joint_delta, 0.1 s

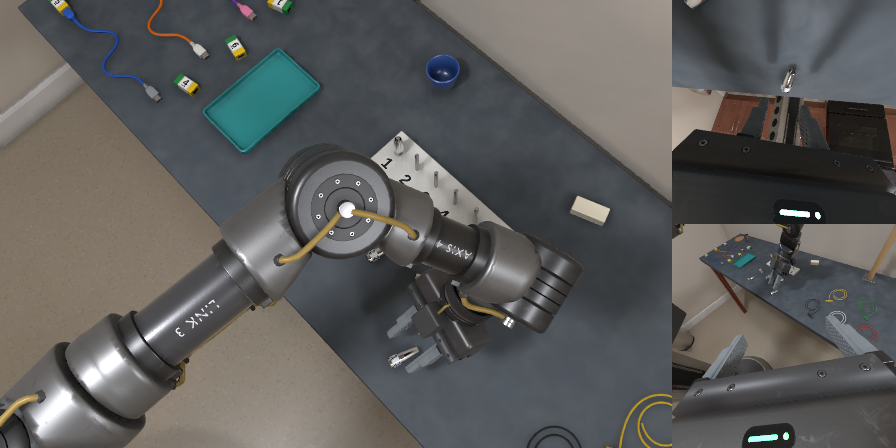R joints 82 34 -52 108 -65 20 -102, 497 -35 323, -4 86 -50, 100 8 5, 110. L joints 102 45 -135 76 -84 50 -44, 415 433 60, -56 -31 -77, 49 -87 0, 42. Torso joints 661. Camera 444 253 1038, -13 34 -93, 99 5 -12

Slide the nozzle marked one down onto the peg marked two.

R499500500500500499500500 L497502497506513498509500
